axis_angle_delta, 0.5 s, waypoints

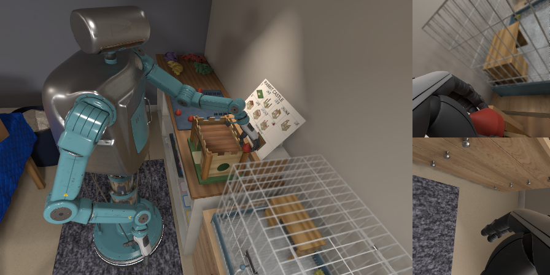R 156 -361 732, -53 -18 -83, 74 -57 -35, 96, tips 15 -12 123, 21 106 124, 4 106 125. L 631 81 1042, 5 -1 -100, -87 49 -4, 37, tips 16 -21 124, 21 -72 125, 4 -73 125. Base. Camera 320 -733 1774, 9 75 -65, 99 1 15

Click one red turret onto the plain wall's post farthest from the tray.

right position: 0.0 0.0 0.0; thumb: 0.0 0.0 0.0; middle: 0.0 0.0 0.0
left position: 0.0 0.0 -1.1; gripper: 2.2; thumb: 0.2 -2.2 -0.5; index: -0.1 1.5 -0.4; middle: 0.0 0.7 -0.2
base: 0.0 0.0 0.0
